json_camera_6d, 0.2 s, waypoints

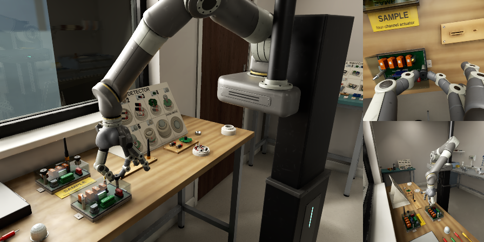R -218 177 925, 0 95 32, 74 -22 64, 17, tips 0 -22 175, 30 98 175, 0 18 178, -30 102 173. Base. Camera 550, 1 -95 -32
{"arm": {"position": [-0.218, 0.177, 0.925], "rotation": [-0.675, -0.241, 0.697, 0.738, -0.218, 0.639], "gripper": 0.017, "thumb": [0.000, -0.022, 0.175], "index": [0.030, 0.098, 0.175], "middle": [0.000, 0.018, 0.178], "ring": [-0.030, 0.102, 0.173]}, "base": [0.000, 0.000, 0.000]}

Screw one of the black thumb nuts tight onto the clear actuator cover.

{"arm": {"position": [-0.220, 0.176, 0.926], "rotation": [-0.342, -0.304, 0.889, 0.940, -0.109, 0.324], "gripper": 0.004, "thumb": [0.000, -0.023, 0.175], "index": [0.030, 0.100, 0.175], "middle": [0.000, 0.019, 0.178], "ring": [-0.030, 0.104, 0.172]}, "base": [0.000, 0.000, 0.000]}
